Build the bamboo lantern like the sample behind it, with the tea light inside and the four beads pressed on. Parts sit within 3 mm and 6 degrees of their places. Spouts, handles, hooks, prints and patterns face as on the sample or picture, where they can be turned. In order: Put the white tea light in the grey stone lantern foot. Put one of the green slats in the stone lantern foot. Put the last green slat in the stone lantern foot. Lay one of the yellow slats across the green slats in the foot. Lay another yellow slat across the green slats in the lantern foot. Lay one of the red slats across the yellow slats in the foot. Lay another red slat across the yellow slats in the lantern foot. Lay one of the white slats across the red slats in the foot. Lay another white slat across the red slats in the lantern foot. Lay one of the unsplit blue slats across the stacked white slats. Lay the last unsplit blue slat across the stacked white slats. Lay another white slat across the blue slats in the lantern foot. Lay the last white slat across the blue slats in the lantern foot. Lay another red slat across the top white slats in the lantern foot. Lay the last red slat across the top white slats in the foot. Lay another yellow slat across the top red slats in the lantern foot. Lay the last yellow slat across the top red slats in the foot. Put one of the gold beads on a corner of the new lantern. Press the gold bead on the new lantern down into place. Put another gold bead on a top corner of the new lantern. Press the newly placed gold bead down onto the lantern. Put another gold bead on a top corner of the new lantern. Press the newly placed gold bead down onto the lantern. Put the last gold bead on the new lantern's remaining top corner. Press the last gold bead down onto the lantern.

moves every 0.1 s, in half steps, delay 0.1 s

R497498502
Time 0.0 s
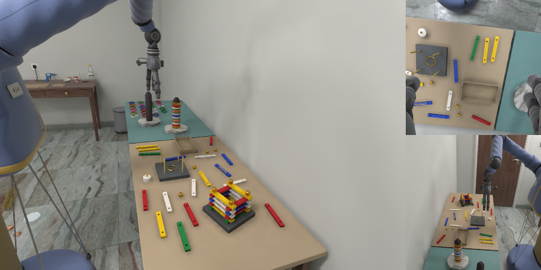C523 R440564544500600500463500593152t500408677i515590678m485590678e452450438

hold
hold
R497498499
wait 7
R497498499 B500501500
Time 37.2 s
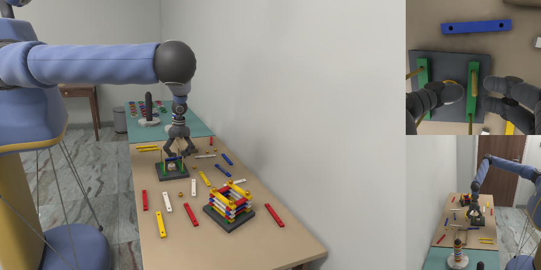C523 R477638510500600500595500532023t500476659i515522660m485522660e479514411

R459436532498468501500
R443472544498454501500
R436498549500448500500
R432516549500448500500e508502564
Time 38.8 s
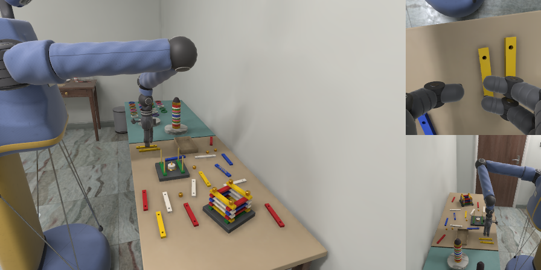C523 R427644549500600500481500598023t500476659i515522660m485522660e479511466

R466510525500474500500e492510536
R482506512501488502500
R493500504
R497498499500500500500
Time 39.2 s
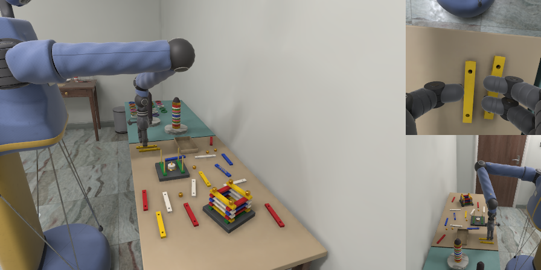C523 R421647554500600500465500594023t500476659i515522660m485522660e477513475

hold
R498500501
R500514493
R500530486500498500500
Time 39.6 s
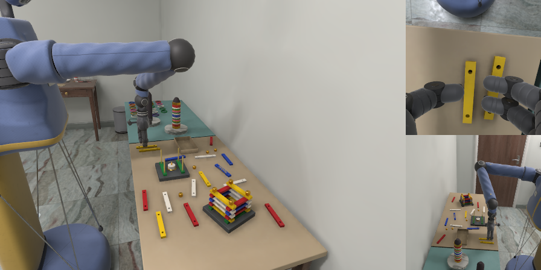C523 R421647554500600500465500594023t500476659i515522660m485522660e477513476

R501536487
R501534494
R499524498
R499516498
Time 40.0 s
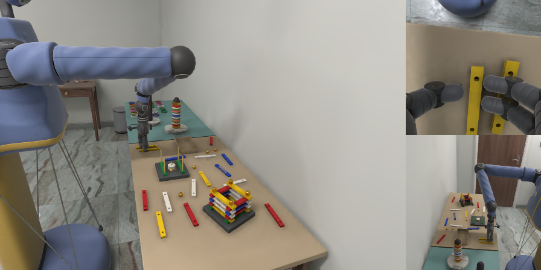C523 R421655551500600500464500593023t500476659i515522660m485522660e478519474

R502508492e504502488
R503504486
R502504489
R502506492
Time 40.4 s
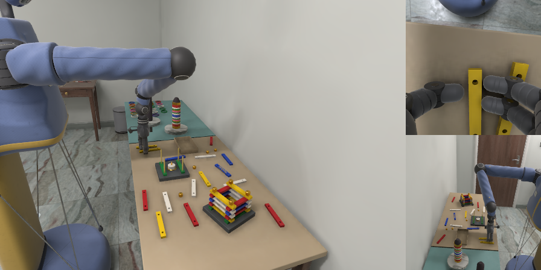C523 R422657549500600500465500594023t500476659i515522660m485522660e478520473

R499506496
hold
hold
R497502502t500505500i500496500m500497501
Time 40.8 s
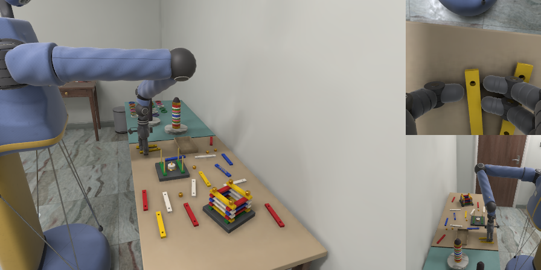C523 R423658548500600501465499593023t500476659i515522660m485522660e479521471

R498500501t500506500i500495500m500496501
Ri500495500m500496501
Rt500499500i500495500m500501500
R496500501i500495500m500501500
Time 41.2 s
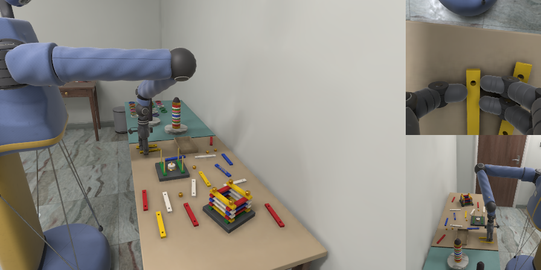C523 R423658548500600501465499593015t500481659i515518660m485519660e479521471

Rt500501498i500499499m500498499
Rt500504498i500500499m500496499
Rt500506497i500499498m500495498
R497490499m500497499
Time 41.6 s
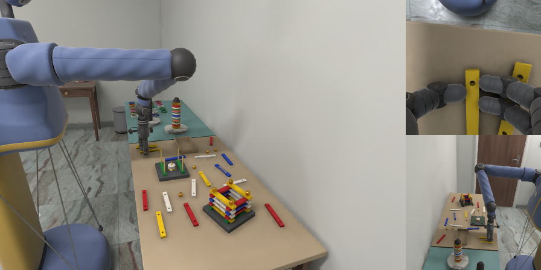C523 R423658548500600500465500594014t500480658i515517660m485517659e478521471

R502476496t500505498i500496498m500497499
R517456482
R533440462m500496499
R551430443i500496499e513440406
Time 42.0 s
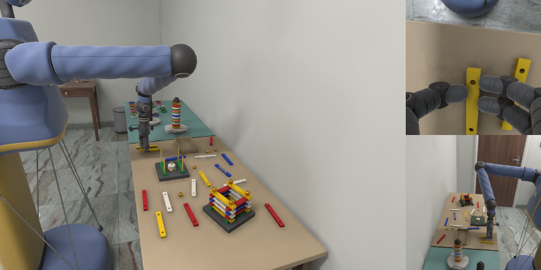C523 R425651545500600500465500594011t500482658i515516659m485516659e479517468

R564424427500502500500t500504498e508434387
R571424422t500505498i500496499m500497499e503436376
R573426421i500495498
R573436419497502499500
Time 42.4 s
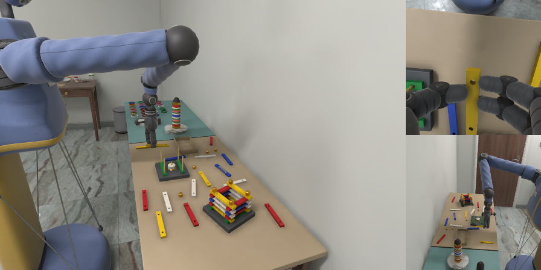C523 R439636530500600501465499594011t500482658i515516660m485516659e480503445

R572448420e488468383
R558474436e490486408
R543496455e494502439
R521506477e497506471
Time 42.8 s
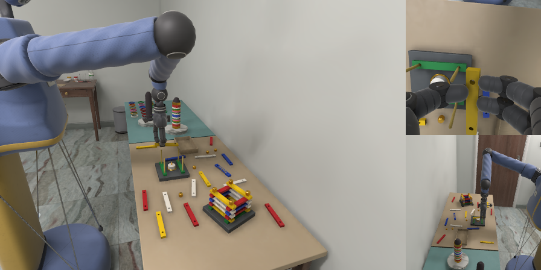C523 R453627514500600500466500594011t500482659i515515660m485516659e478496420

R504502495499502498500e500502488
R497498502e501502497
Re501502497
hold
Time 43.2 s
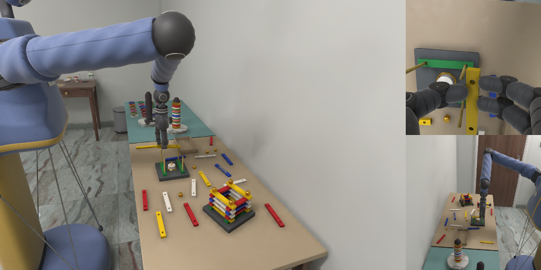C523 R455628512500600500467500594011t500482659i515515660m485516659e478497417

hold
R496492501503500491500
R496486501507500481500
R500488488505504485500
R506496480501508494500
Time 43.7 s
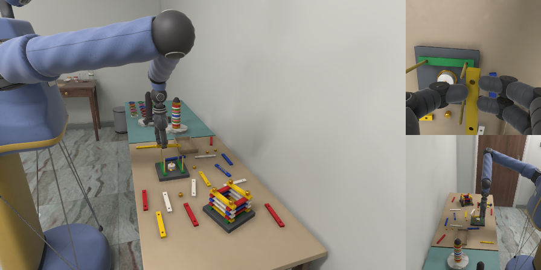C523 R455627512507600502467500594011t500482659i515515660m485516659e477496417

R507500478502508499500
R506502487
R501502494
R498504501
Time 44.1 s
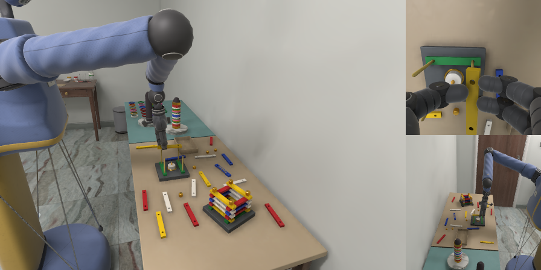C523 R457627508509599504471499596011t500482659i515515660m485516659e477496412

R497506502
R496510501
R497518499e502512506
R497530499
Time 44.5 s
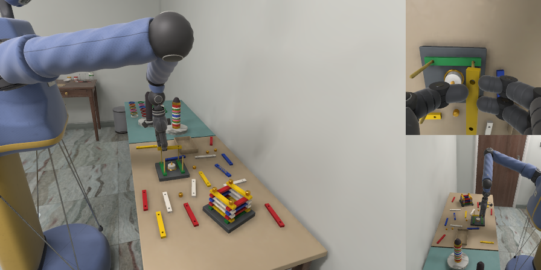C523 R457629508510599503471500596011t500482659i515515660m485516659e477498412

R497544502
R496556501
R497560499i500495499m500495499
R496572501e509550513
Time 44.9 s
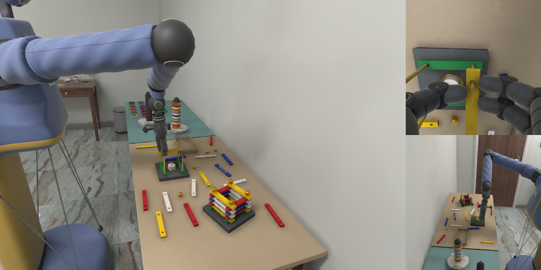C523 R457636508510599503471500596013t500481655i515516659m485517660e478502414

R498556501
R497524502t500503499m500497499
R494506499i500498500
Rt500502500m500498500
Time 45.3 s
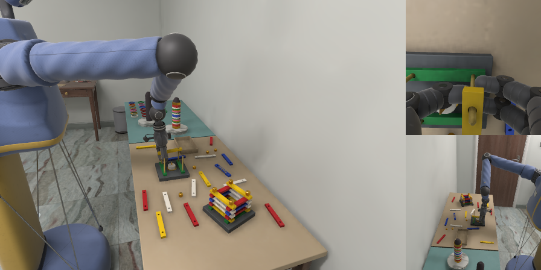C523 R457648508509600503471500596002t500487656i515511658m485511658e480510416

R498498501t500502500i500498500m500498500
Rt500501501
R498498501t500500501i500499500m500500501
Rt500496501i500504500m500505501
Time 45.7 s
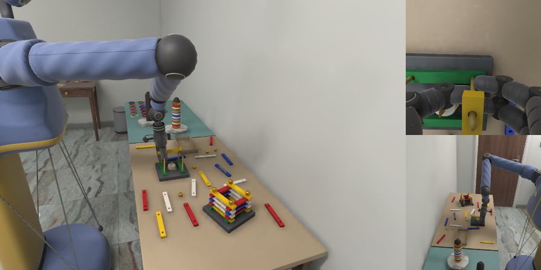C523 R457648508509599503471500596000t500489656i515510659m485509658e480510416

Rt500490502i500510501m500511502
Rt500487502i500513501m500513501
hold
hold
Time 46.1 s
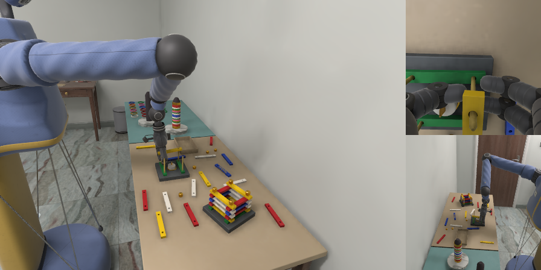C523 R457648508510599503471500596019t500478658i515520660m485520660e480510416

R498492501
R498480501499498498500
R498466501499496496500
R498460501501496494500
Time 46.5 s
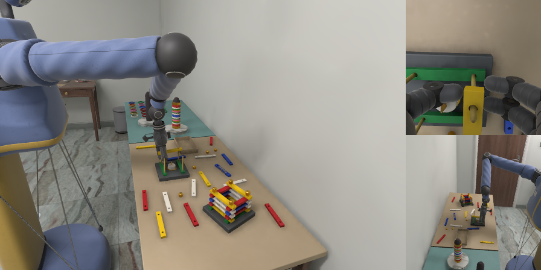C523 R457646508510599503470500596026t500475659i515523660m485523660e480509416

R498458501501496494500
R499460503502496496500
R499468503501496497500e495478492
R498482501
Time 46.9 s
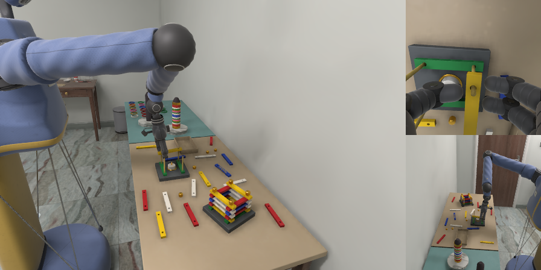C523 R458637508513599505468500595026t500475659i515523660m485523660e479504414

R497492502
hold
hold
R498498501498500504500t500506500i500495500m500495500
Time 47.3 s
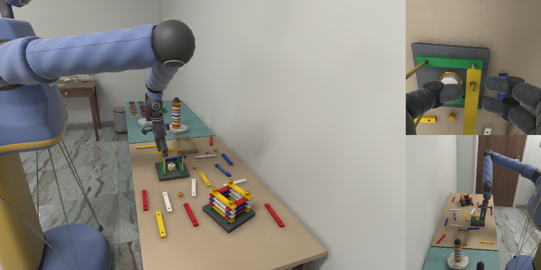C523 R458636508514599505467500594026t500475659i515523660m485523660e478501414

R498496501498500508500
R498496501499500506500t500506500m500495500
Ri500495500m500495500
Rt500502500i500495500m500495500
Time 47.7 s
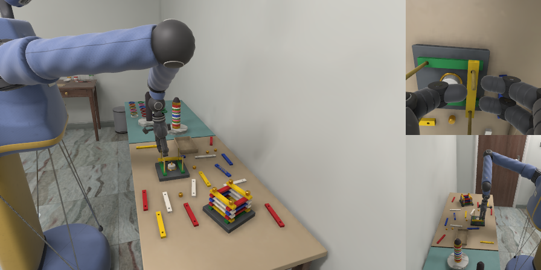C523 R458636508510599504467500594015t500481659i515519660m485518660e478502413

Rt500503500i500495500m500495500
Rt500504500i500495500m500495500
R497498502498500501500t500504500i500495500m500495500
R498494501496500505500t500504500i500495500m500495500
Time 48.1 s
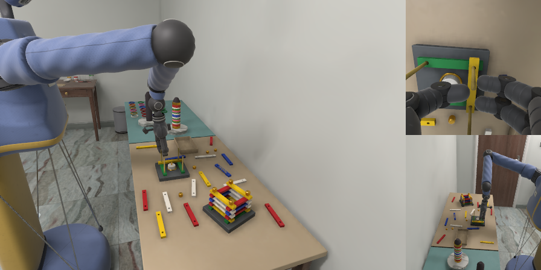C523 R458636508510599504467500594005t500484659i515513660m485512660e478502414

R498492501497500509500t500504499i500495500m500495500
R498494501496500512500t500504500i500500499
R498498501494500513500t500504500i500500499
R498498501497500509500t500500499i500498498
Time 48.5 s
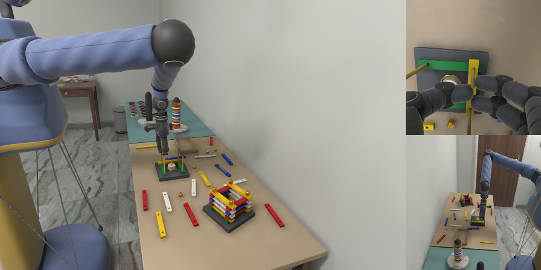C523 R457635508503600501467500594000t500489659i515511661m485507660e478501414

Rt500500498i500496499m500499499
R497496499t500502497i500494498m500497498
hold
hold
